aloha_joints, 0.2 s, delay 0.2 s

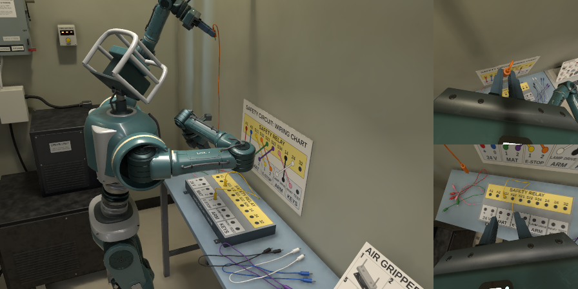R joints 91 15 -80 128 61 -95 85, 364 42 1143, 53 25 -81, 42 -91 0, 36. L joints 144 36 -72 78 99 -95 23, 427 161 1598, 77 -31 -56, -43 -89 -11, 13. Torso joints 490. Base. Camera -130 -1184 1774, 37 83 -42, 92 -39 3
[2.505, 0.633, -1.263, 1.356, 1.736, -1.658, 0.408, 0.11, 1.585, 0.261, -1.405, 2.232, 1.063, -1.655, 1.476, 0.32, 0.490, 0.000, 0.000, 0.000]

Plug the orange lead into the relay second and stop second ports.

[2.493, 0.562, -1.219, 1.407, 1.760, -1.604, 0.568, 0.00, 1.585, 0.260, -1.405, 2.232, 1.063, -1.655, 1.476, 0.32, 0.489, 0.000, 0.000, 0.000]
